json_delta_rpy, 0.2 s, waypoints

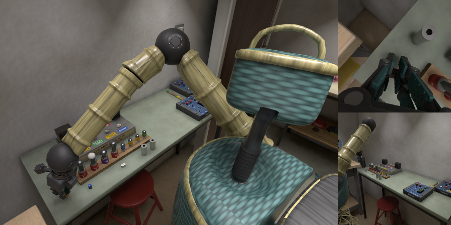R 476 394 52, 28 19 -94, 56 -83 -1, 11. Base. Camera -89 347 741, 64 -50 -59, -59 -81 5

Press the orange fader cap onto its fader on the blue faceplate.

{"arm": {"position": {"x": 3.7, "y": -15.4, "z": 44.8}, "rotation": {"roll": 0.0, "pitch": 0.0, "yaw": -0.5}, "grip": 0.00}, "base": {"forward": -0.1, "left": 0.0, "turn_left": 0.0}}
